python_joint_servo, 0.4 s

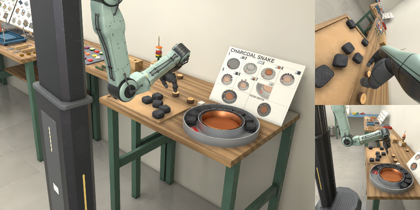R joints -3 4 107 36 -91 -87, 533 141 90, 31 -1 -95, -1 100 -1, 30, tips 19 22 149, 20 90 150, 8 52 89, -13 48 80. Torso joints 765. Base. Camera -647 -1196 836, 57 70 -43, 78 -63 3
arm.servo_j([-0.049, 0.077, 1.865, 0.623, -1.590, -1.511])
arm.gripper.move(0.030)
arm.move_thumb(0.019, 0.022, 0.149)
arm.move_index(0.020, 0.090, 0.150)
arm.move_middle(0.008, 0.052, 0.089)
arm.move_ring(-0.013, 0.048, 0.080)
torso.move(0.765)
base.move(0.000, 0.000, 0.000)

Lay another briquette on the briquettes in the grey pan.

arm.servo_j([-0.195, 0.063, 1.845, 0.613, -1.507, -1.506])
arm.gripper.move(0.029)
arm.move_thumb(0.019, 0.023, 0.149)
arm.move_index(0.020, 0.089, 0.150)
